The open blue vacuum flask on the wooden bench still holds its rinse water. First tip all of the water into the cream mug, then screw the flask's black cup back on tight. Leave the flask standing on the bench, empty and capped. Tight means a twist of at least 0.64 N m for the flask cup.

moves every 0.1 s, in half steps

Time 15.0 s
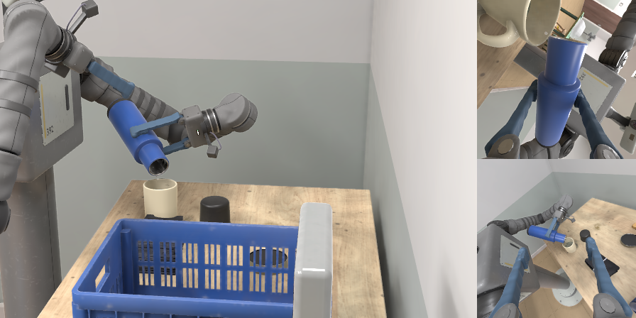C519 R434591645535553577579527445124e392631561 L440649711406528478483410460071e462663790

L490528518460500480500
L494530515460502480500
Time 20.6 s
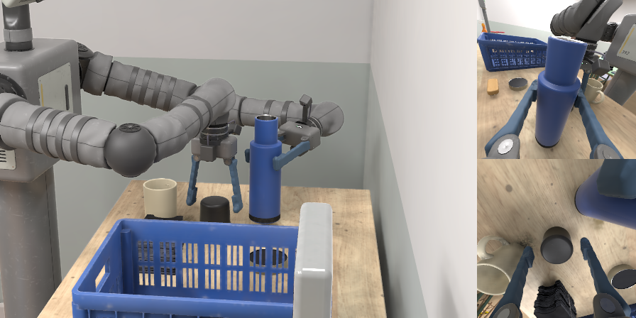C519 R488678683500600500593500463103e451618609 L515651692435518426425499566071e479637768

R500548500
R500528500
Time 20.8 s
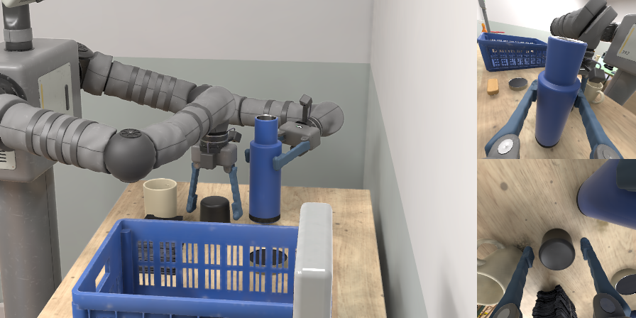C519 R488682683500600500593500463103e451621609 L515651692435518426425500566071e479637768

hold
hold
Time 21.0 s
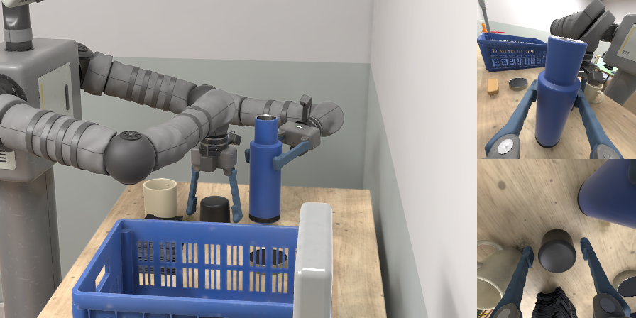C519 R488683683500600500593500463103e450622609 L515651692435518426425500566071e479637768

R500500500501500498460
R500500500500500500460
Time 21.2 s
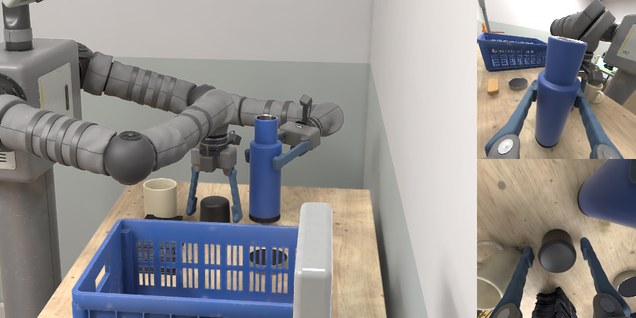C519 R488683683500600500593500463103e450622609 L515651692435518426425500566071e479637768

R500500500500500500460
hold
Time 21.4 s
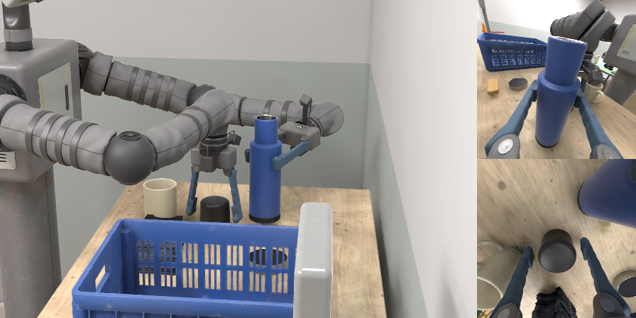C519 R488683683500600500593500463102e450622609 L515651692435518426425500566071e479637768

hold
R502500501500500500460
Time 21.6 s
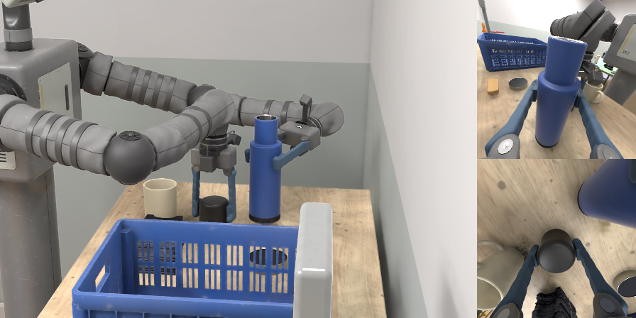C519 R488683683500600500593500463071e450622609 L515651692435518426425500566071e479637768

R502500501500500500460
R500500500500500500490
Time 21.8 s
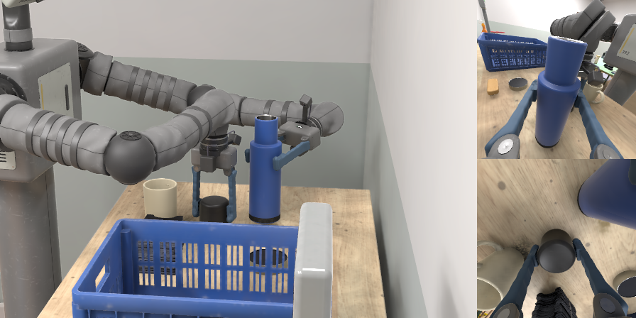C519 R488683683500600500593500463071e450622609 L515651692435518426425500566071e479637768

R500500500500500500490
R500500500500500500490
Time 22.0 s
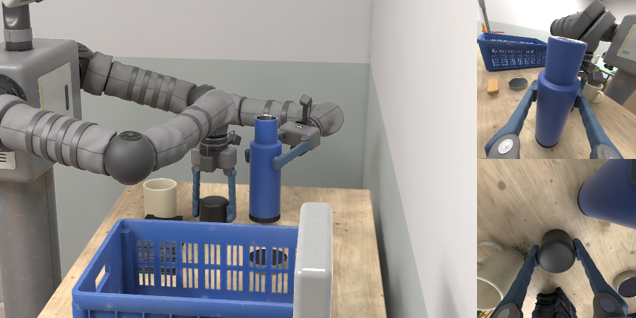C519 R488683683500600500593500463071e450622609 L515651692435518426425500566071e479637768

hold
hold
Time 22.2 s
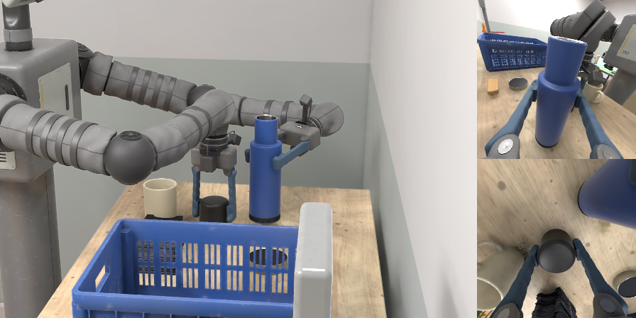C519 R488683683500600500593500463071e450622609 L515651692435518426425500566071e479637768

hold
hold
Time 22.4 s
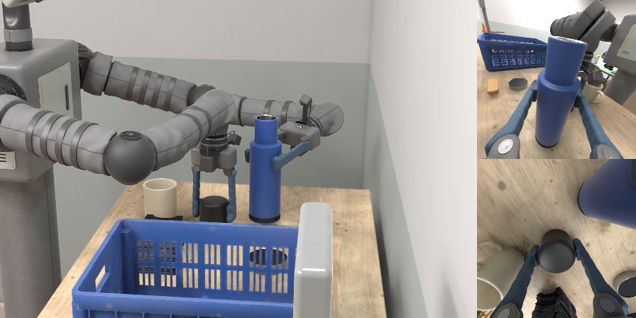C519 R488683683500600500593500463071e450622609 L515651692435518426425500566071e479637768

R501484498
R501466498500498500500
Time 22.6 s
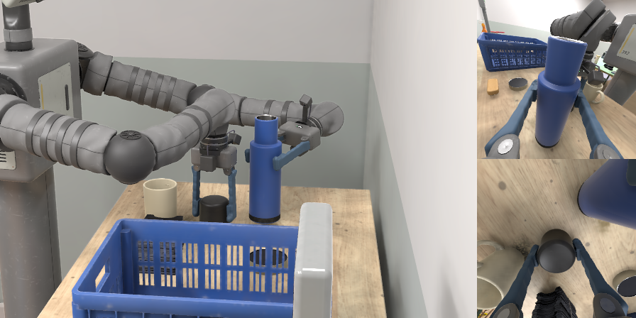C519 R488682683500600500593500463071e450621609 L515651692435518426425499566071e479637768

R501438498500488500500
R500420500500478500500
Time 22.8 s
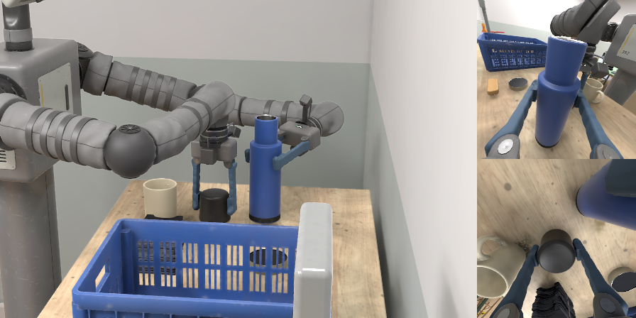C519 R488677683500600500594500467071e451618609 L515651692435518426425499566071e479637768

R502400501500466500500
R503388502500460500500e504422505
